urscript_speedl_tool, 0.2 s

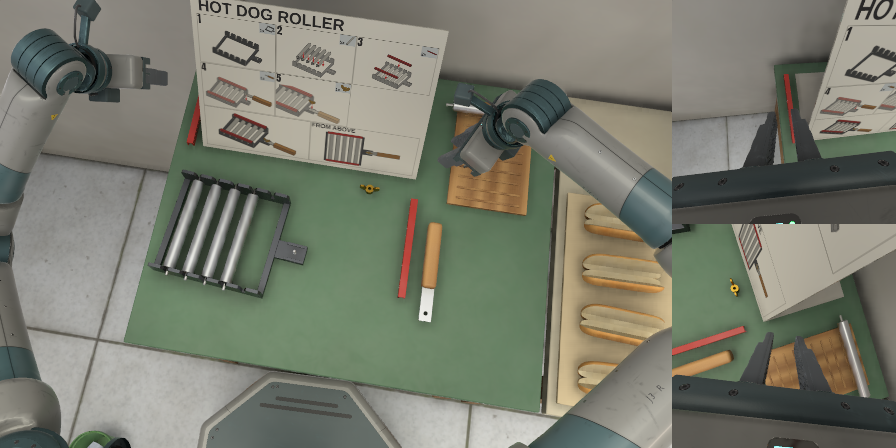R 202 958 429, -24 95 21, 58 -3 81, 33. L -322 896 542, 22 87 45, 97 -17 -15, 23. Base. Camera 1911, -1 96 30, 100 1 0

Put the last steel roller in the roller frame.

speedl(in_tool([-0.072, 0.221, 0.000, 0.20, 0.05, -0.64]), a=5) # right
rq_move(190) # right
speedl(in_tool([0.000, 0.000, 0.000, 0.00, 0.00, 0.00]), a=5) # left
rq_move(209) # left
set_base([0.000, 0.000, 0.00])
